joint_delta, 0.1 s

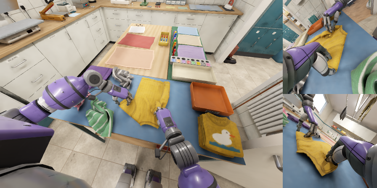R joints -9 15 -26 130 -9 -28 10, 349 -19 26, 52 25 -82, 74 35 58, 0, tips 12 40 125, 21 51 126, 4 52 126, -13 47 122. L joints 34 53 -31 110 80 -67 -46, 383 183 16, 0 0 -100, -24 97 0, 38, tips 15 -20 124, 21 -73 126, 4 -74 125, -13 -74 122. Torso joints 497. Base. Camera 120 16 501, 58 13 -80, 21 -98 0

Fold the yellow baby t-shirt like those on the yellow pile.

R494516513496531537522500t504521492i499487495m501493497r500500500 L500499498500497500501501t500500500i501499499m501499500r500500500 B500500500
